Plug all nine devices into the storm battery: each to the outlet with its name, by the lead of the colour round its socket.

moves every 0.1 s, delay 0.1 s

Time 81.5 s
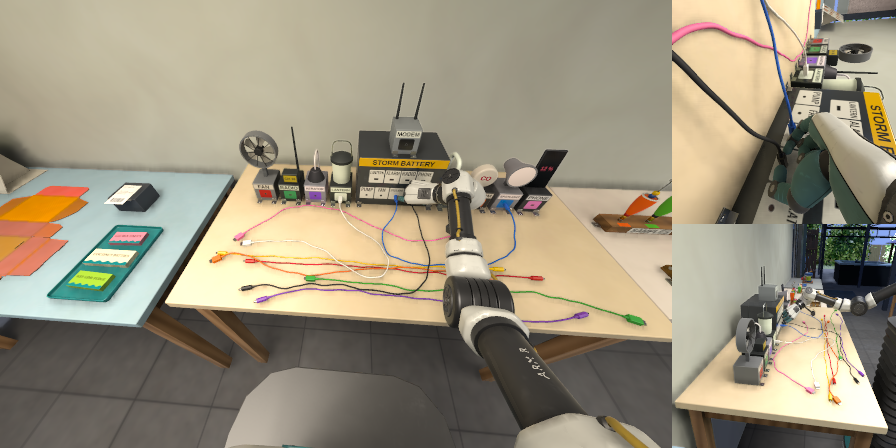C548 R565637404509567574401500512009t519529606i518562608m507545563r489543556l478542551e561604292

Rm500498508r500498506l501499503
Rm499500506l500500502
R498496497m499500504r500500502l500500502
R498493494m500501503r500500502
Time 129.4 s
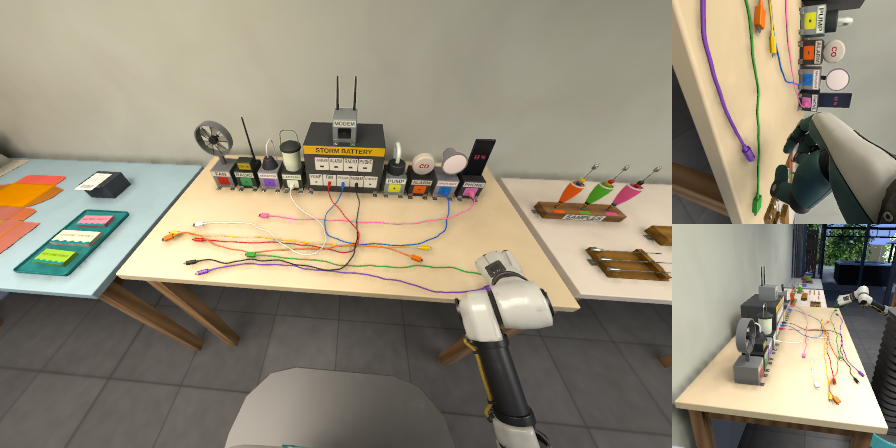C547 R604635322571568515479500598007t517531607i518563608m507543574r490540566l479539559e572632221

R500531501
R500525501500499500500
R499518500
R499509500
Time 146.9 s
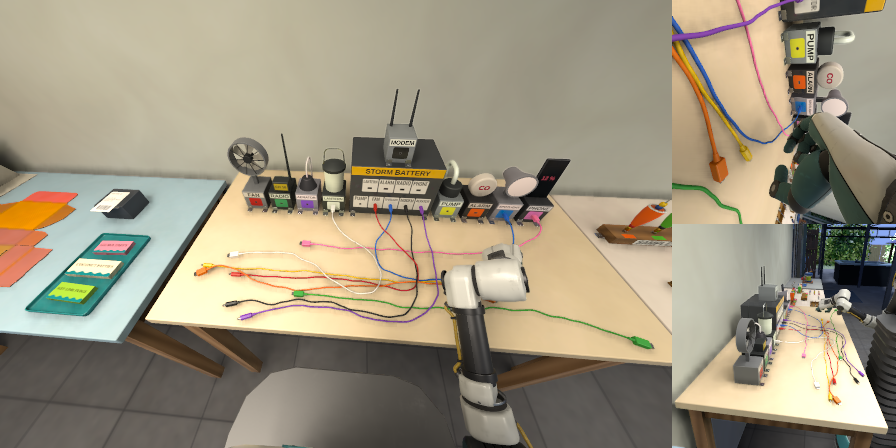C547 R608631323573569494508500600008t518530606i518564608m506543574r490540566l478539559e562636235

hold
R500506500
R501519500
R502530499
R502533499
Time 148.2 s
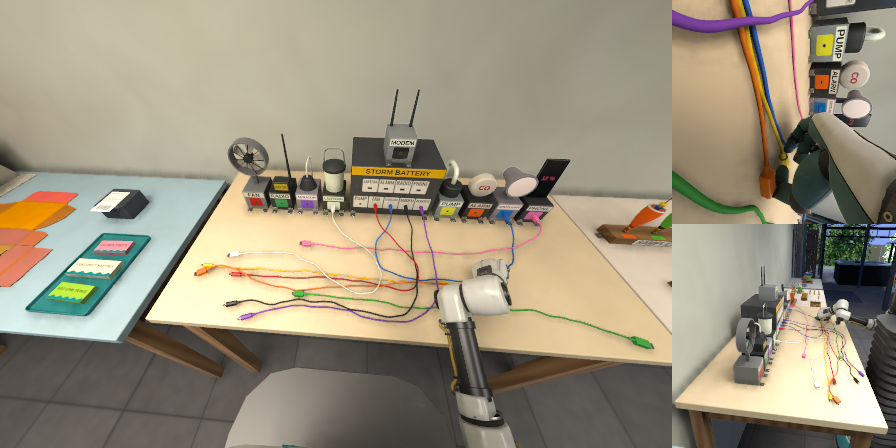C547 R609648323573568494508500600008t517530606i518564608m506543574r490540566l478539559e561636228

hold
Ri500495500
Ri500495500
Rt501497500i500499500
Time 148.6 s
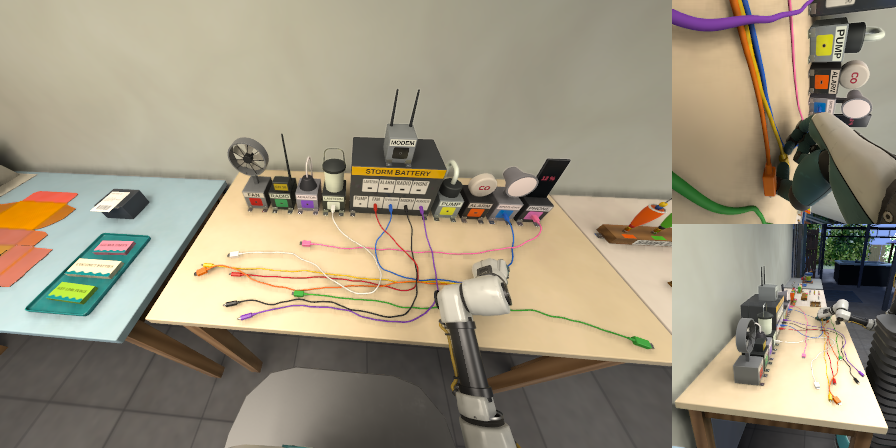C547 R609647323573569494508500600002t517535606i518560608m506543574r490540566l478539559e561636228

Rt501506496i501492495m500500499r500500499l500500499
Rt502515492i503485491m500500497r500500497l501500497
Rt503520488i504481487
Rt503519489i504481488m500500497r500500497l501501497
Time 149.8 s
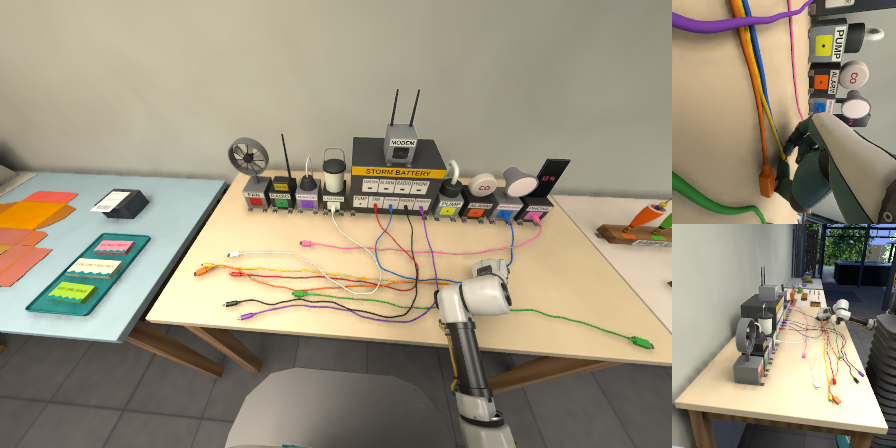C547 R609647323573568494508500600001t517535606i518558609m506543565r490541558l479540553e561636228

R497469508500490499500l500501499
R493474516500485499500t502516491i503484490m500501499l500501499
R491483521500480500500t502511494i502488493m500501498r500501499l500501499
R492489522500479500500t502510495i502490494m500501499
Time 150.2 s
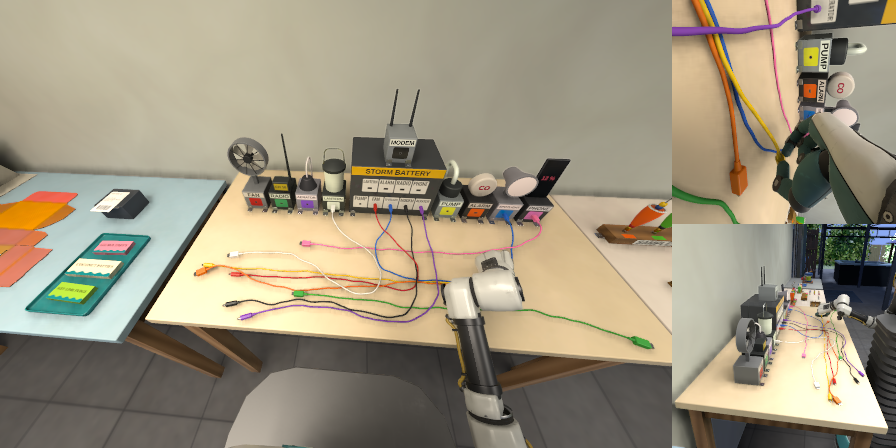C547 R608639327573568503496500600000t517536606i519557608m506545563r490542556l478542551e564635230

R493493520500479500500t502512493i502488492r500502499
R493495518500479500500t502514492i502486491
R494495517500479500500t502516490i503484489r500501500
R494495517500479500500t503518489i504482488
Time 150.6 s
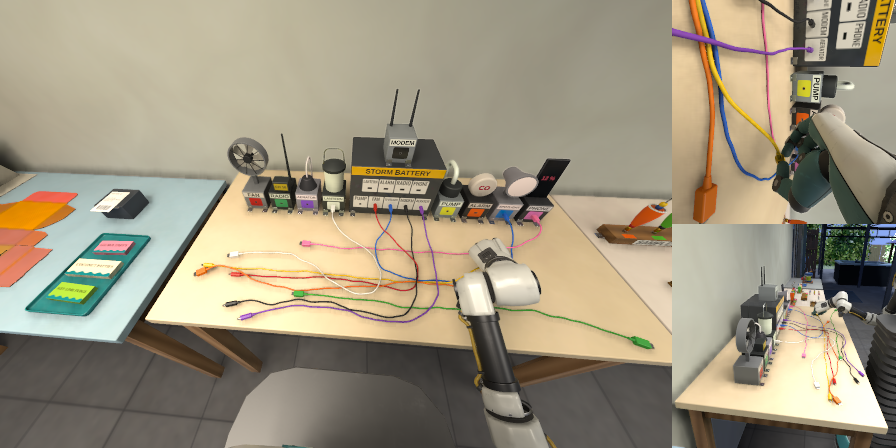C547 R605636335570568522469500595001t517536606i518557608m506546562r490543555l478542550e572633231

R494496517500479500500t503520487i504481486
R494496517500479501500
R495496517500479501500
R495496517501479500500i504480486
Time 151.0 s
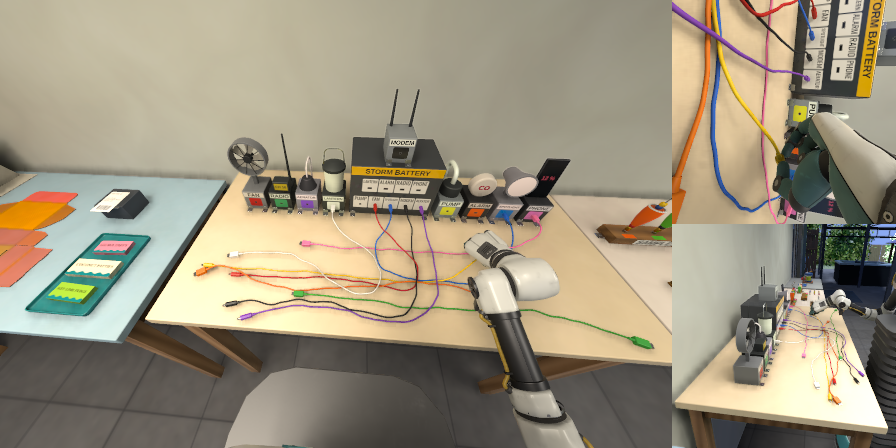C547 R603635343561568541444501583001t517536606i519557609m506546562r490543556l478542550e583627230

R495496517501479500500
R495496517500479500500
R496496517500479501500
R495496518500479501500
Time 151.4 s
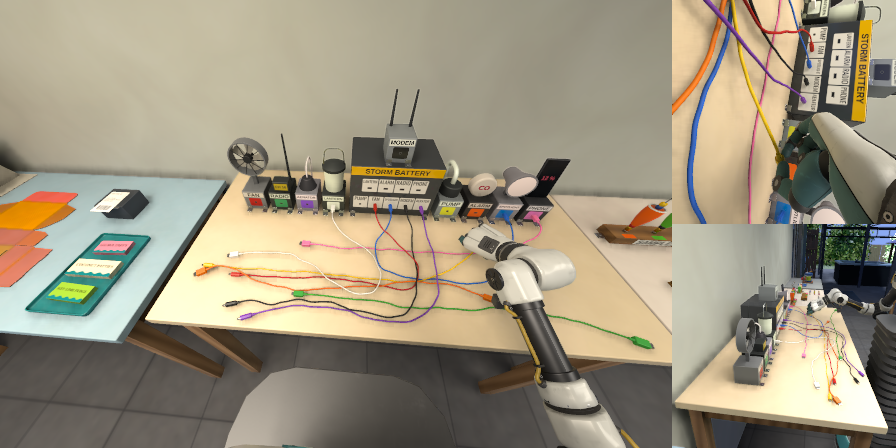C547 R601634350548568556424500565001t517536607i518557609m506546562r490543556l478542550e593621233

R495496518500480500500
R494495520500479500500
R494495521500479500500
R494494523500479500500
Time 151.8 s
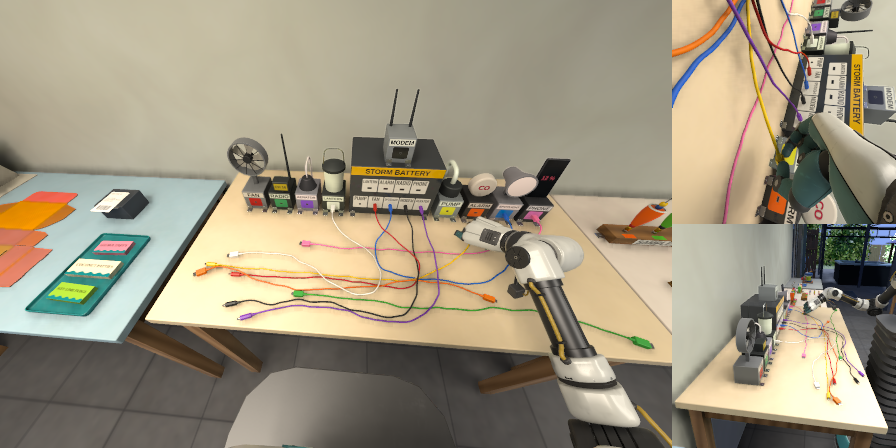C547 R599633358531568567409500542001t517536607i518557609m506546562r490543556l478542550e597616241

R493495526500479500500
R492494528500480500500t503518489i504482487
R493494522500485500500t502514492i503486491
R495496511t502510494i502490493r500500499
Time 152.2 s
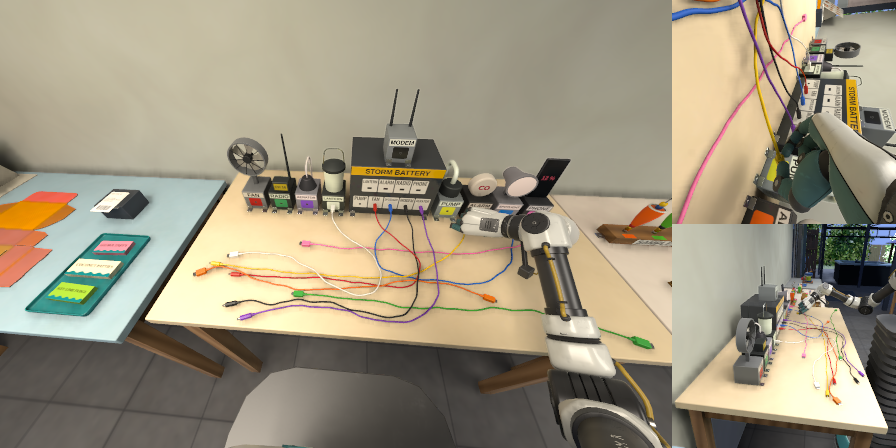C548 R596632368511568573401500515001t517536607i518557609m506546562r490543556l478542550e594613257

R498498501500498500500
R499498498
Rt501509495r499500500
hold
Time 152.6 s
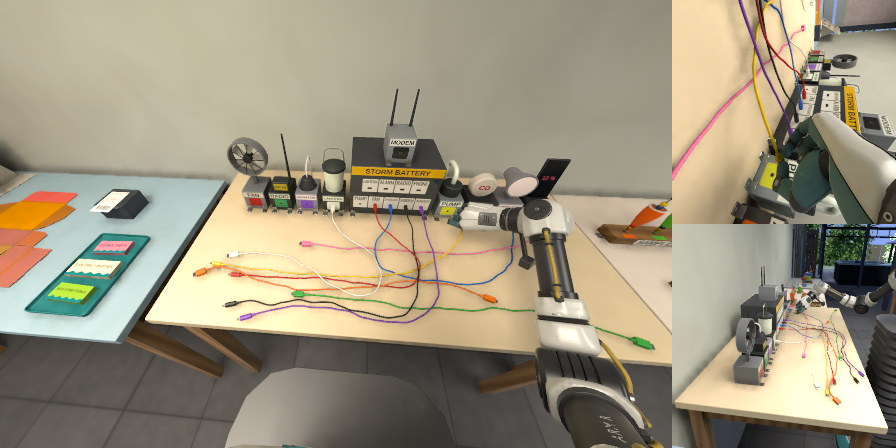C548 R595632371506568573400500508001t517536607i518557609m506546562r490543555l478542550e593612262

hold
R499504506498500500500
R498512514496499500500
R496517521495499501500
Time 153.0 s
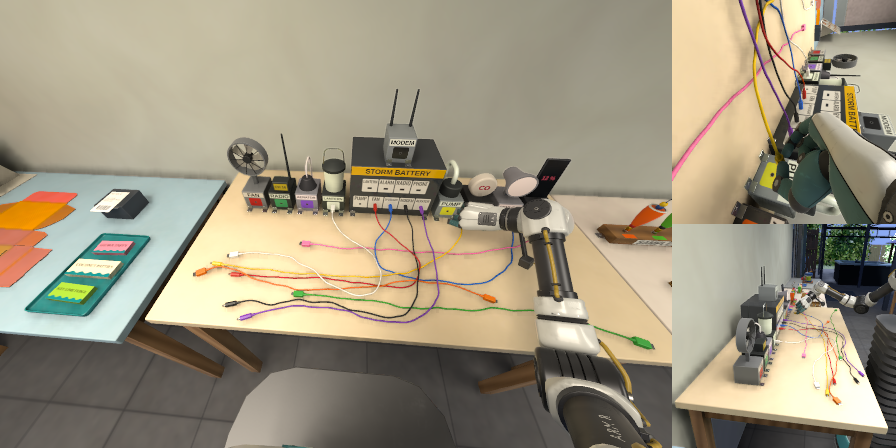C548 R595632371506568573400500509001t517535607i518557609m506546562r489543555l478542550e592612263

R496516523494499501500t501510495
R498510520495499500500t502512493i503488492m500499501l500500501
R499504517t502514492i503486491
R499500510t502515491i503485490
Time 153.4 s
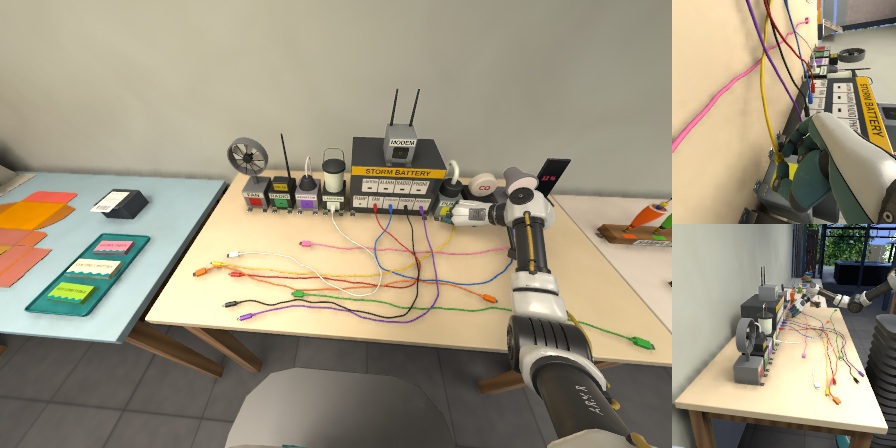C548 R594639379504574568400499507001t517535607i518557609m506545562r489543555l478542550e585608276

Rt501511494i502489493m500501499l501500500
Rt501510495i502490494
hold
hold
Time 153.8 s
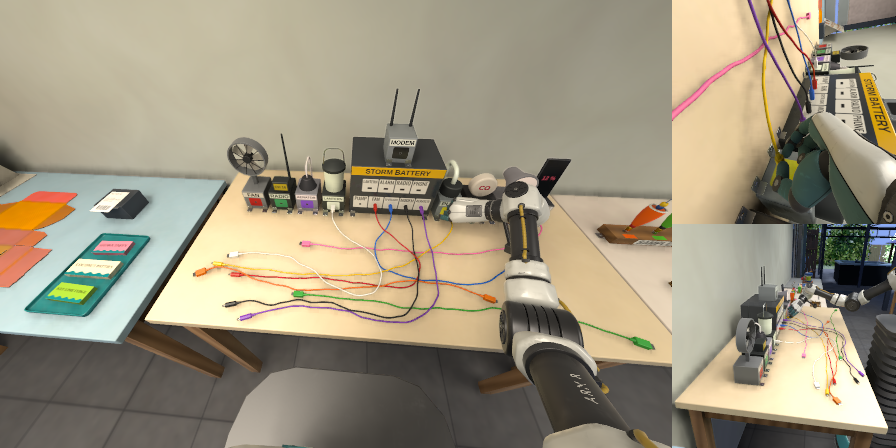C548 R594639382504574567400500507001t517535607i518557609m506546562r489543555l478542551e583606280

hold
hold
R499497499
hold
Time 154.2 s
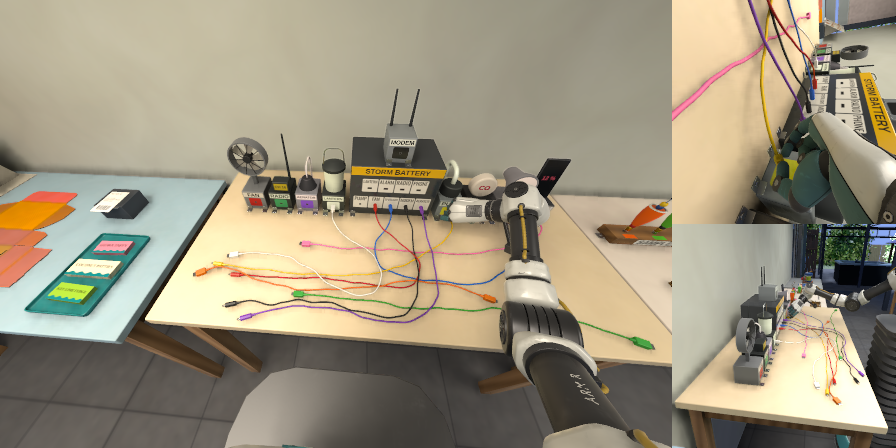C548 R594639382504574567400500507001t517536607i519557609m506546562r489543555l478542551e583606280

hold
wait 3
R499497500499500500500
R499497502
R499497504499500500500
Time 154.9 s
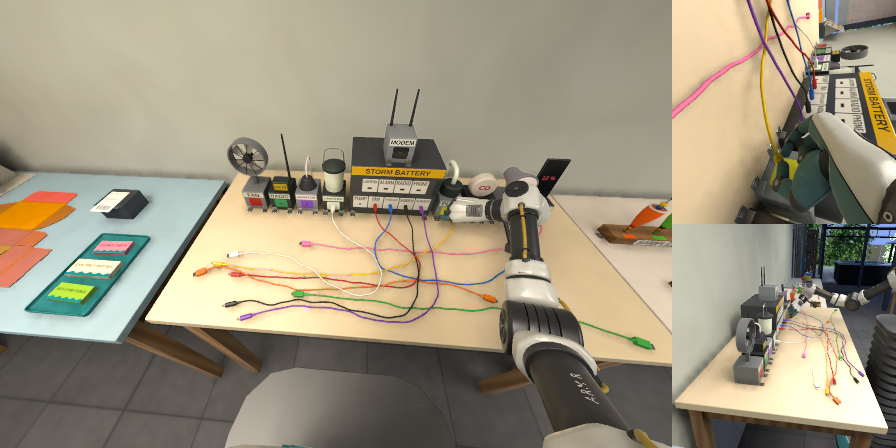C548 R595639383504575567400500507001t517536607i519557609m506546562r489543555l478542551e583606280

R499498504
R499498503
R499497502
R499498502
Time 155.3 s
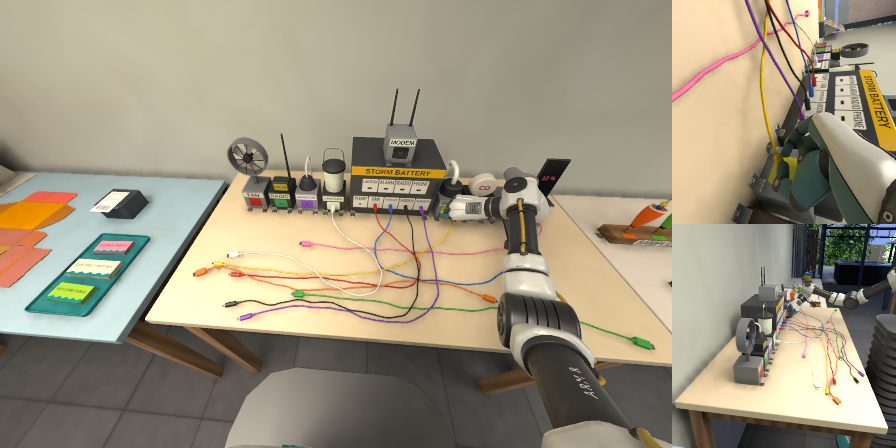C548 R595639384504575566400500507001t517536607i519557609m506546562r489543555l478542551e582603282

R499497502
hold
R499497501t502512493i502488492m500499501
R499498501t502514492i502487491
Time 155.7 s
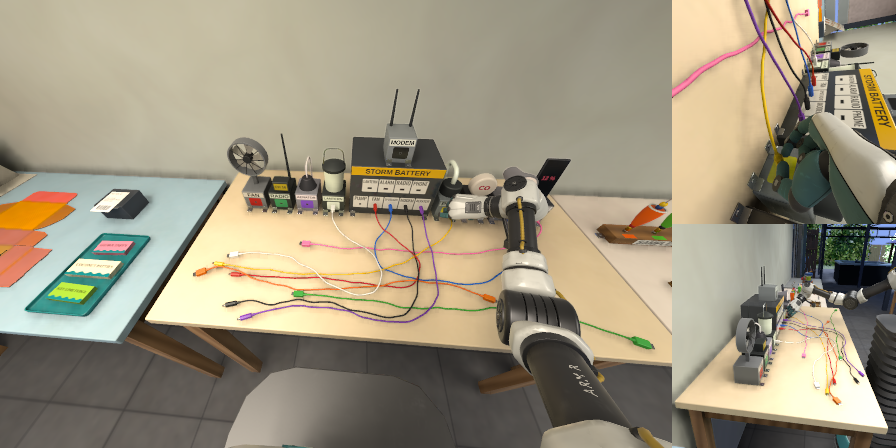C548 R595639385504575566400500507001t517536607i519557609m506546562r489543555l478542551e582603284

Rt502516490i503485490
Rt502518489i504484489
Rt502519487i504482487
Rt502520487i504481487
hold
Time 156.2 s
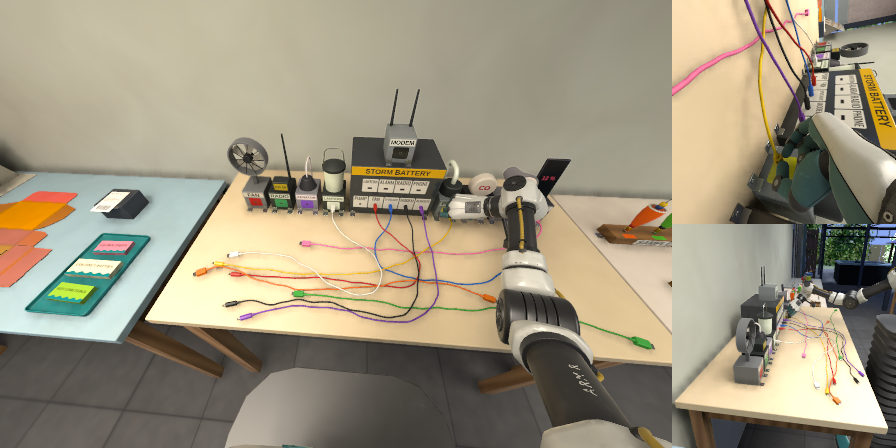C548 R595639385504575566400500507000t518536607i518557608m506545563r489543555l478542551e582602284

Rt501512493i502489493
Rt500501499i500499499
Rt500498500i500502500
Rt500495500i499504500
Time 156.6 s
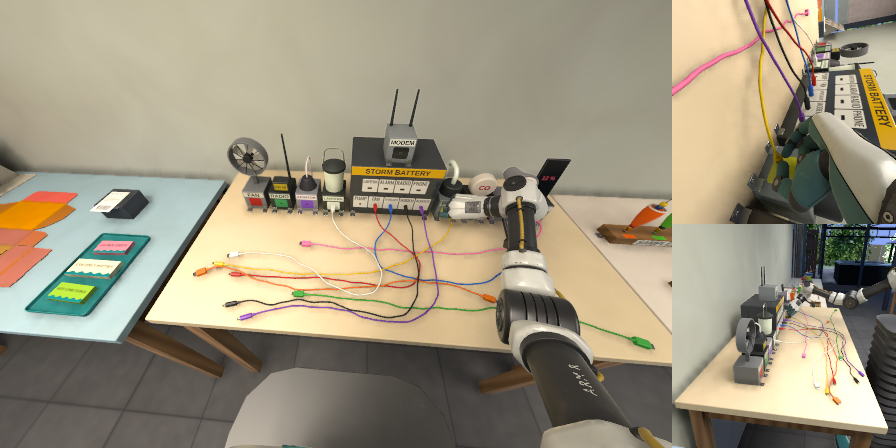C548 R595639385504575566400500507000t517536607i518557608m506545563r489543555l478542551e582602284

R499498499t500493500i499507500m500499502r500499502l500499501
Rt500496500m500499506r500498504l500499503
Rr501498507l500499504
Rm500500506r500500505l501498506
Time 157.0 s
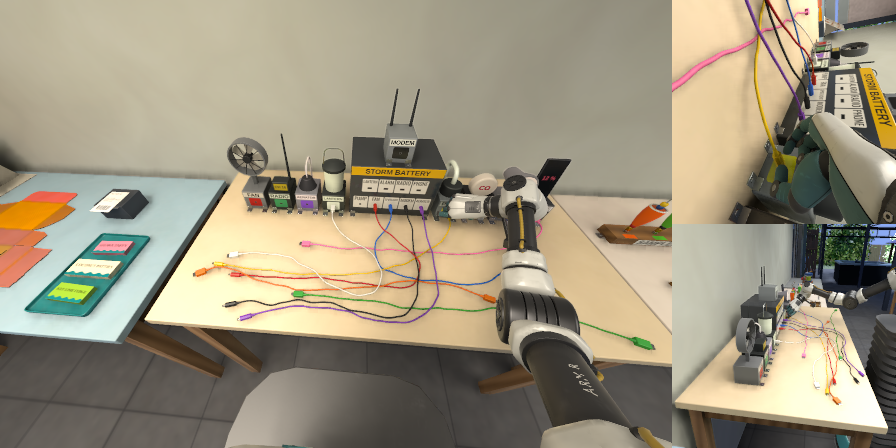C548 R595639385504575566400500507008t517530606i518563608m506544565r489542557l478541552e582602284

Rm500500506r500500503
Rm500500505r500500502l501500502
R499497498m500500502r500500502l500500502
R498495496m500500501r500500502
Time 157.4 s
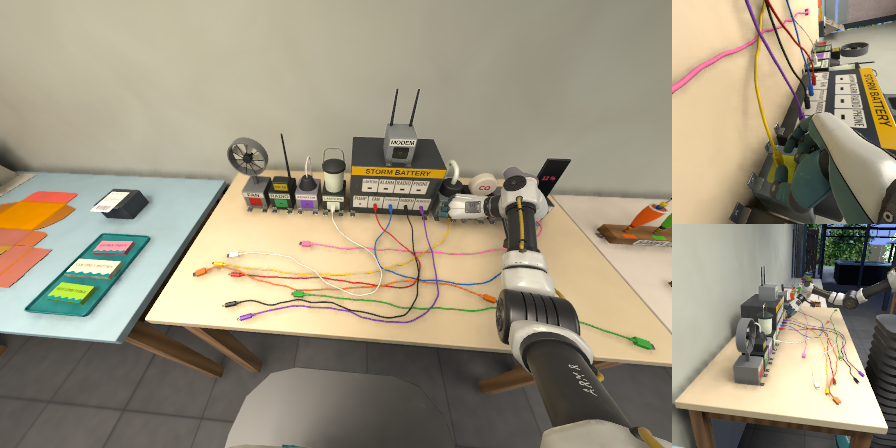C548 R595639385504575566400500507008t517530606i518564608m506543573r490541563l478540557e582602284

R498492493m500500501r500500502
R498487490
R498486489r500499501l501499501
R498490492
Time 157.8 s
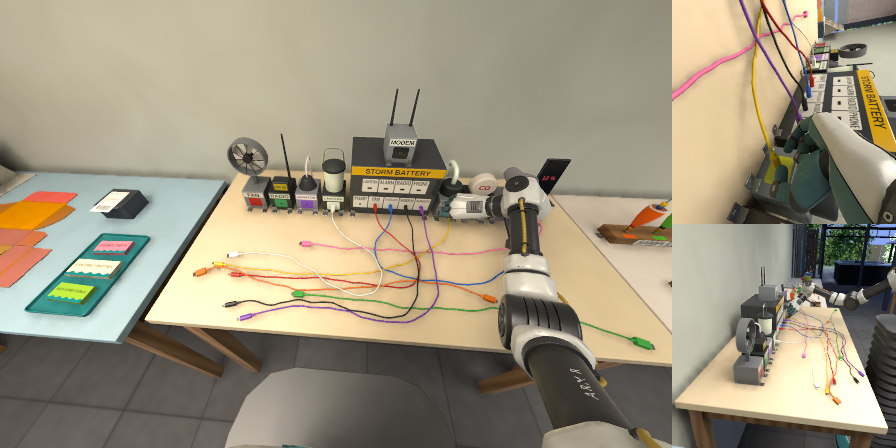C548 R595637383504575566400500507008t517530606i518564608m506543574r490541565l478540559e583604281

hold
hold
R499498500
R499498500500501500500t500503500i500497500
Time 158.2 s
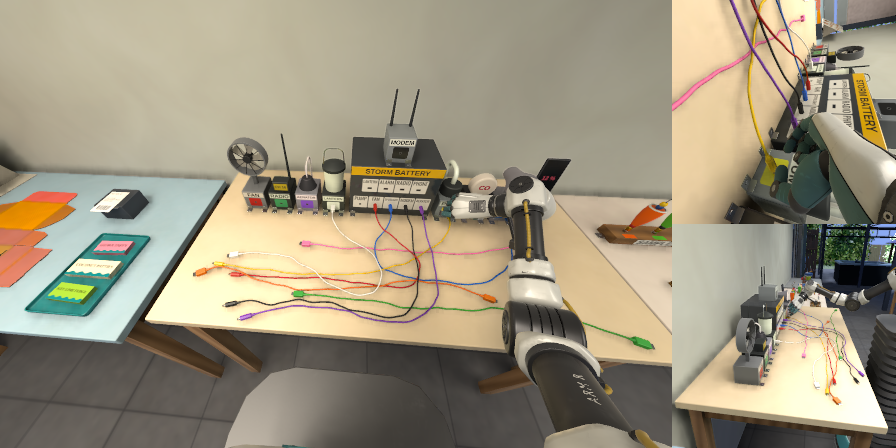C548 R594635382504575566400500507008t517530606i518564608m506543574r490540566l479539560e584605279

R498505499500504500500t500502499i500497499l500500499
R496513498499507500500t500502500i500497500l500501500
R495516497499507500500t500501500i500498499
R496513498i500499500
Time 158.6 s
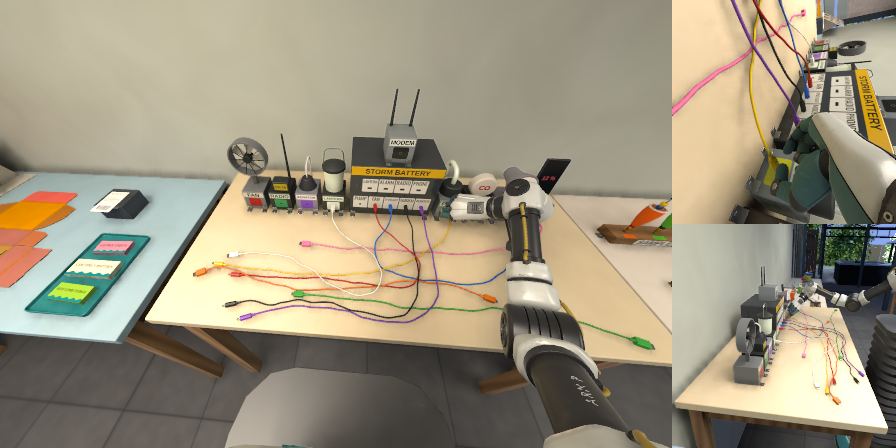C548 R594637382507575565401500511005t517532606i518562608m506543574r490540566l479539559e583607278

R498507498500502500500t500501499i500498499
Rt500500501i500500501
Rt500500501i500501500
Rt500503500i500496500
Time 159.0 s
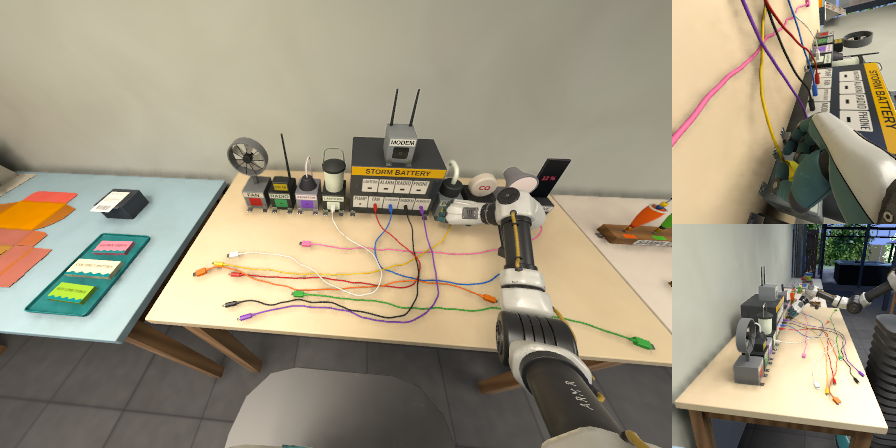C548 R594641381510576564401499515003t517533606i518561608m506543574r490540566l478540560e582610277

Rt500504500i500495500
Rt500504500i501495500
Ri501495500
Ri501495500
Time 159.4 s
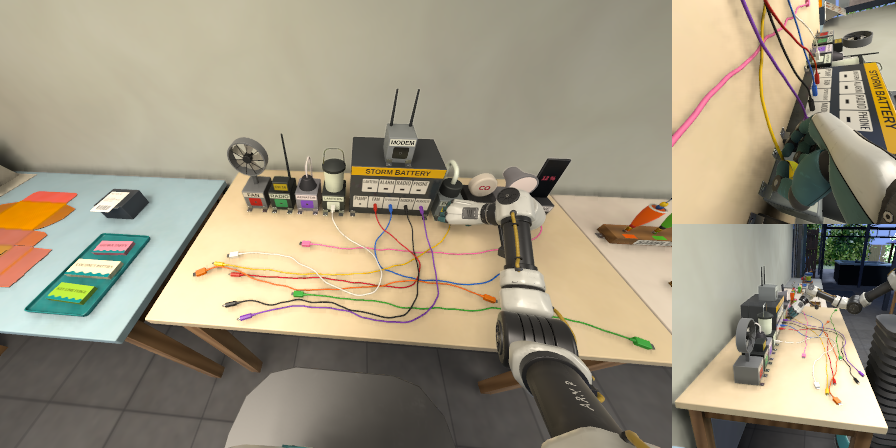C548 R594641381510576565401499515000t517537607i518557608m506543574r490540566l478540560e582610277

Rt500502500i500495500
Rt500499499i500498499
Rt501504497i501495497m500500499r500500499l500500499
Rt501507496i502492495m500500497r500500497l501500497
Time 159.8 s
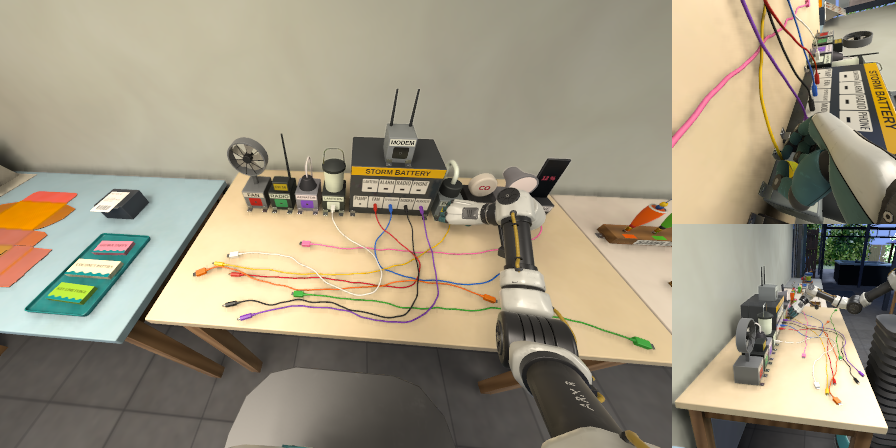C548 R594641381510576565401499515000t517537607i519554609m506543574r490540566l478540560e582610277

Rt501508496
Ri501492495m500500497r500500497l501500497
Rm500500497r500500497l501500498
Rm500500497l500500498
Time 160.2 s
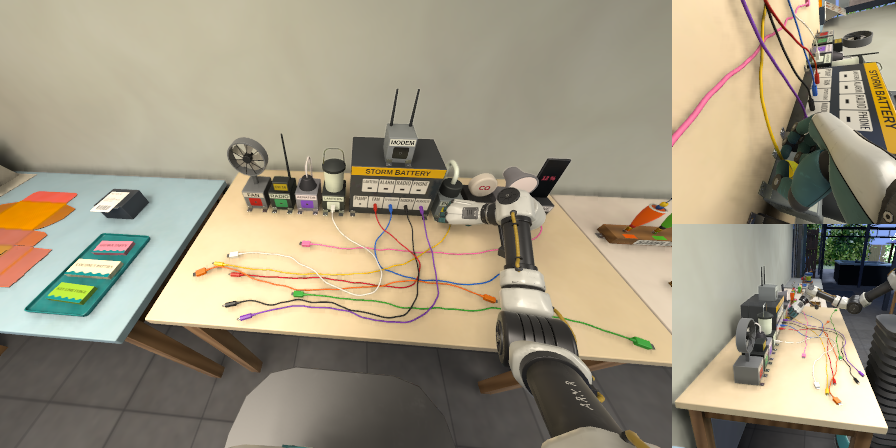C548 R594641381510576565401499515000t518537607i520553608m506543571r490540563l479540557e582609277

Rm500500497r500500497l500500498
hold
Rm500500497r500501497l500501498
R500498500499499499500
R501496501496496500500m500500497r500501498l500501498
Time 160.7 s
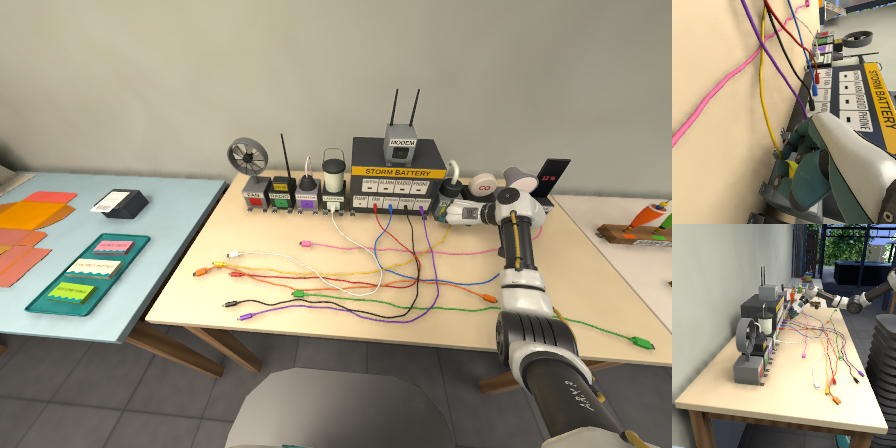C548 R594641381510576564401499515000t518536607i519553608m506543567r490540559l479540554e582610277

R502495503495494500500
R501495505
R500497506498498500500m500501499r500501499l500501499
R499498506
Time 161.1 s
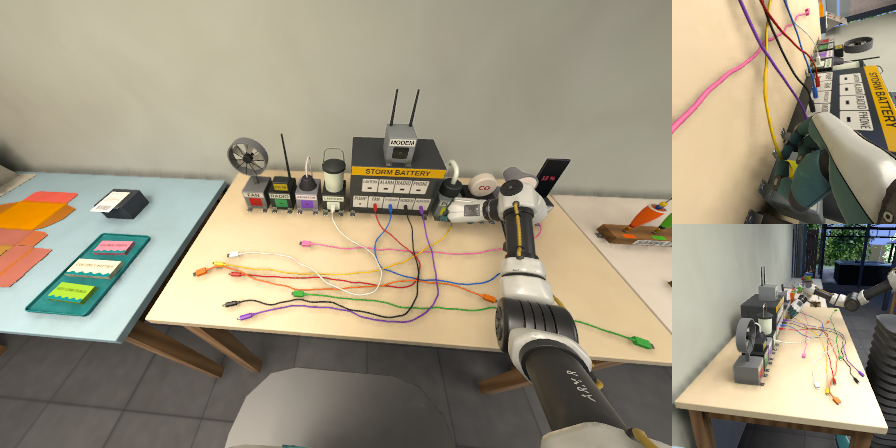C548 R594641382506579561400500510000t519536607i519553608m506543564r490541557l478541552e582605282

R500496507
R500497507r499502499
R500496507
R500497507
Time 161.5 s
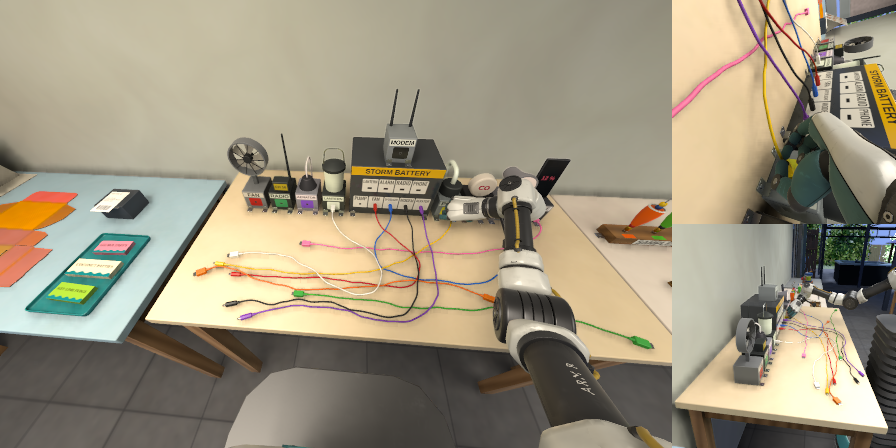C547 R594641384506580560400500509000t519536606i519553608m506544563r490542556l478542551e581602285

R500497507
hold
hold
R500496507
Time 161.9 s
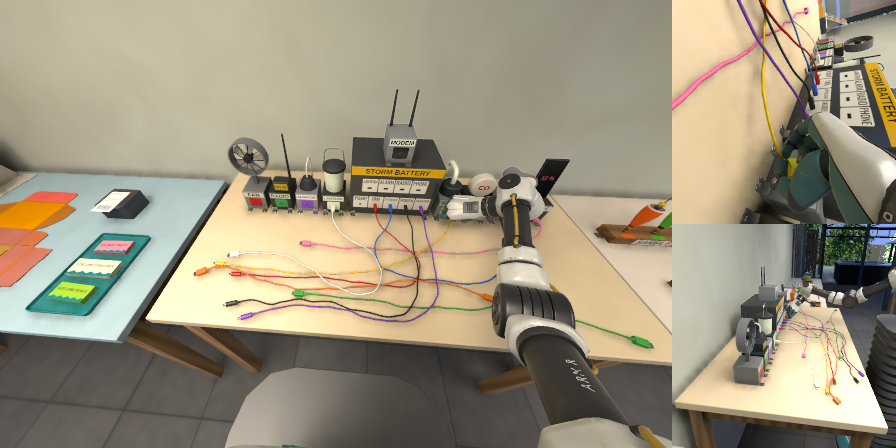C547 R595641385506580560400500509000t520536606i519554608m506544563r489543556l478542551e580601287

R500496508
hold
hold
hold
R500496504
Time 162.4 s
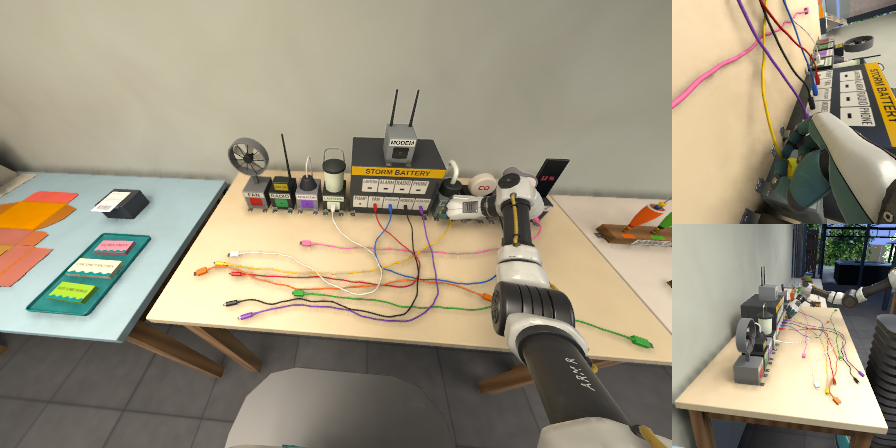C547 R595641385505580560400500509000t520536606i519554608m506544563r489543556l478542551e580600287

R500497501m500501500
Rt498505498i501495498m500500502r500499502l500499501
R499497501t497500499i499502499m500499507r501497506l501499503
Rt497497500i499507500m500500508r500498509l501498507
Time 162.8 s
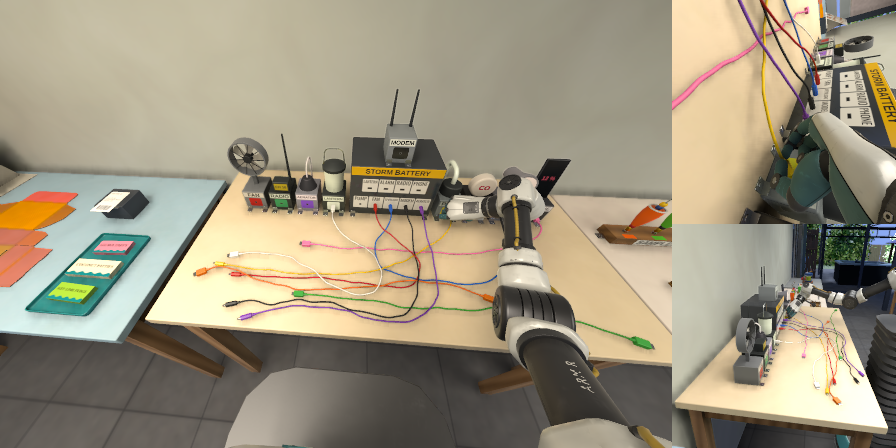C548 R595641384506580560400500509000t520536606i520554608m506545564r490543557l478541552e581602285

Rt498496501i499508500m500500506r500499507l501498506
Rt498496501i499507501m500500502r500500504
Rt497496502m500500502r500500502l500500502
Ri499500500m500499503l500500502
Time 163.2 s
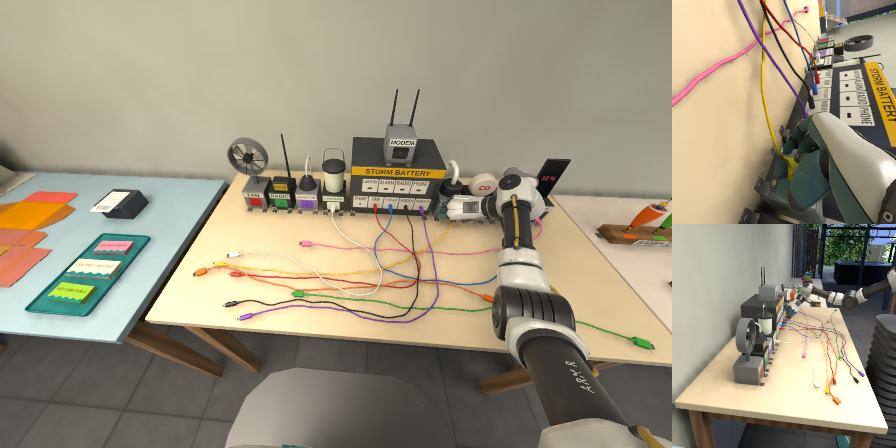C548 R594641384506580560400500510003t520534605i518562608m506544571r490541565l479539558e580602285

R500497499t496496502i500499500m500500502
R500495498m500500502
R499493496
R498488489t499500500
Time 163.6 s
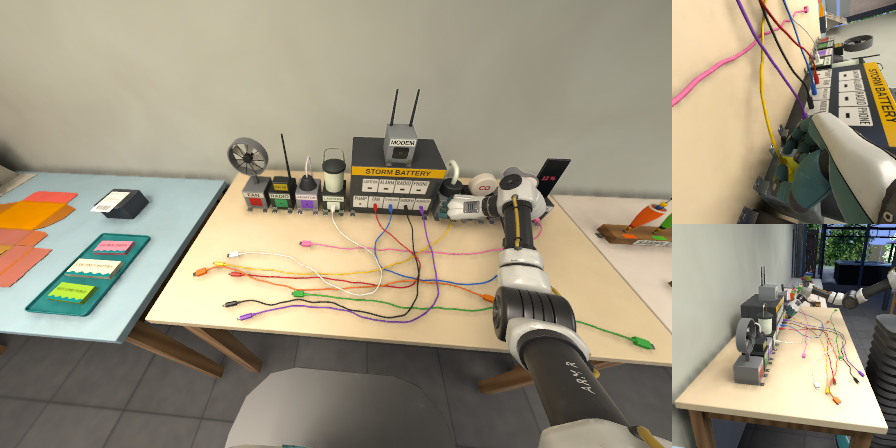C548 R595640384506579561400500510006t516531607i518561608m506544574r490541566l478539560e581602285

R498482483t501502499
R498477478
R497479478
R498486485t501501500
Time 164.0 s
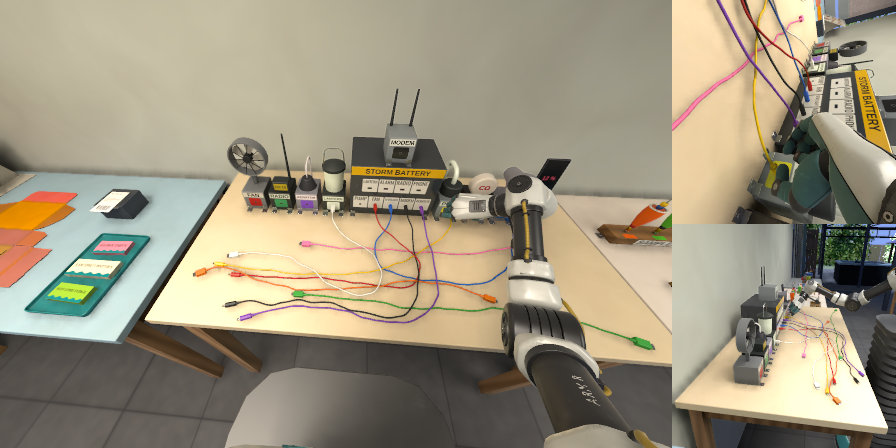C548 R594634378506579561400500510005t517532606i518561608m506544574r490541566l478539560e584606279

R498493494
hold
R498498500
hold
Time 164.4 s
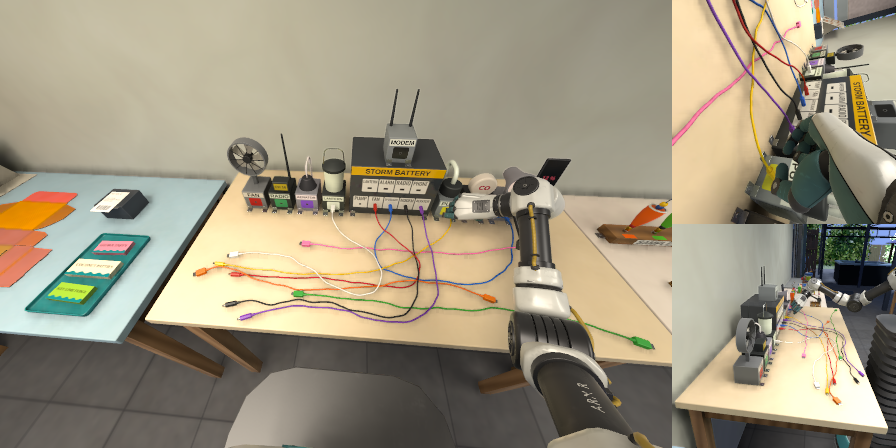C548 R594632376506579560400500510004t517533606i518561608m506544574r490541566l478539560e586608275

R497496494499502500500t500497500i499502500
R494493486496507500500
R490493481492512501500t500498500i500502500
R487495482490515502500
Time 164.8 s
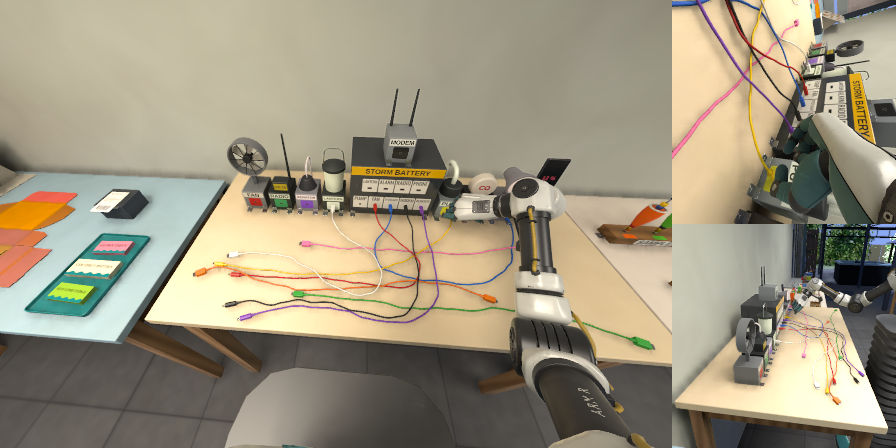C548 R592631372509581557401500515008t517531606i518563608m506544575r490541566l478539560e586609273

R487498487488517503500
R487499490488517504500
R488499491488518504500
R489500491489518505500
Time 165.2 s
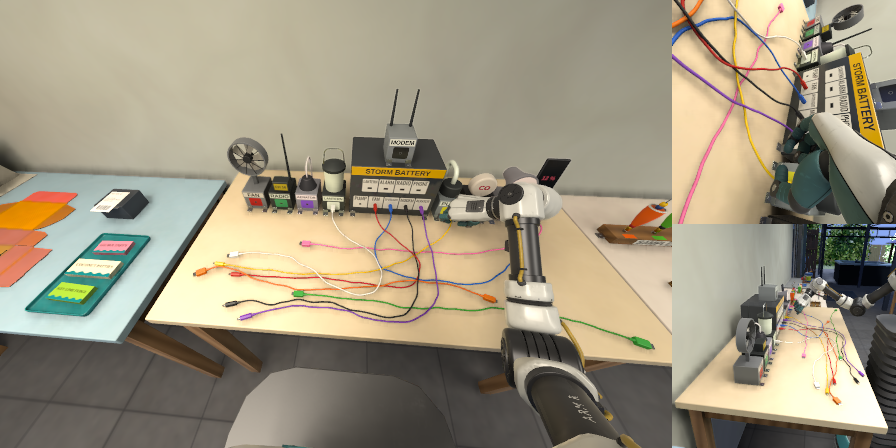C548 R588631367516590541407500536008t517531606i518564608m506544575r490541566l478539560e583614271

R490500491489518506500
R490500491489518507500
R491500492489517507500
R491500492490517507500
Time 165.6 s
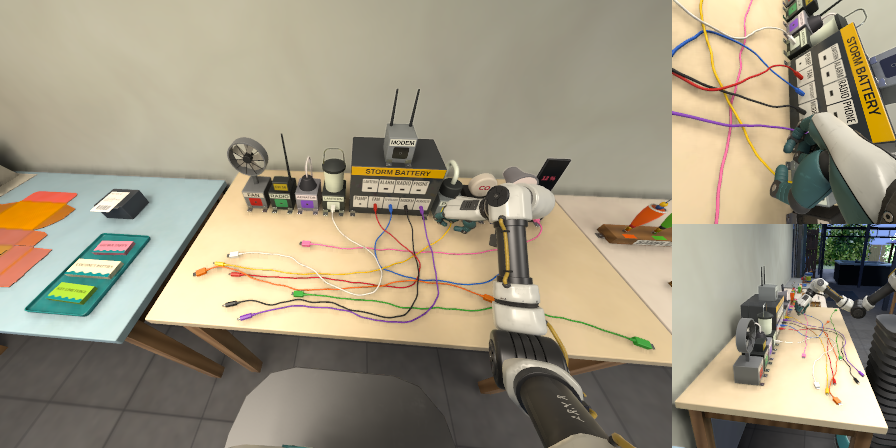C548 R585632363516596524418500558008t517531606i518564608m506544575r490541566l478539560e579616271

R491500493491517508500
R491500492491518508500
R492500492491518509500
R492500492492518510500
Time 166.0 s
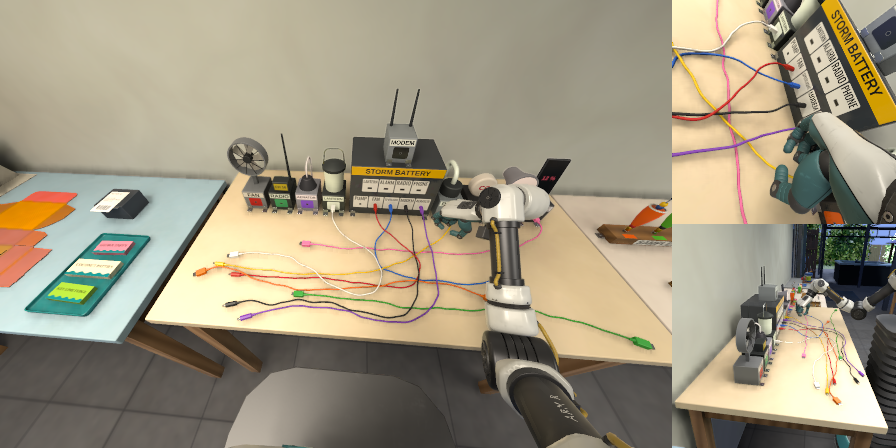C548 R582633360509599508434500575008t517531606i518564608m506544575r490541566l478539560e577617271

R492500492493517510500
R493501492493518510500
R493500492494517511500
R493500491495518511500
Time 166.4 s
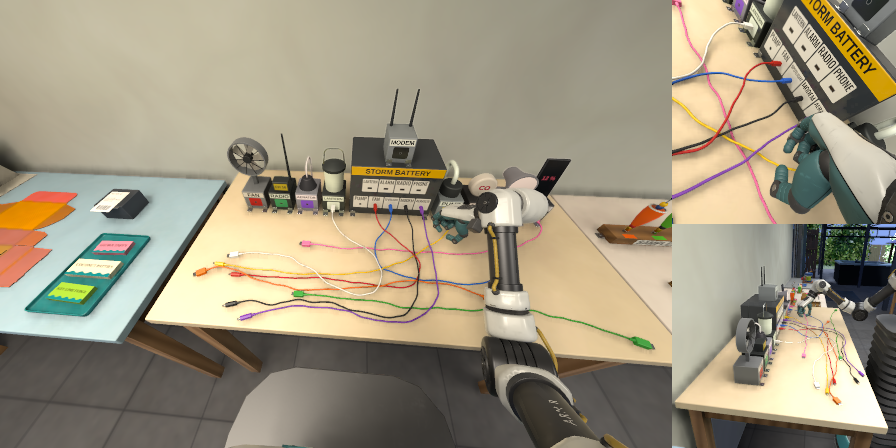C548 R579633357496600498453500588008t517531606i518564608m506544575r490541566l478539560e576619269

R492501490496518512500
R492501490496518512500
R492501490497517512500
R491501489497517512500
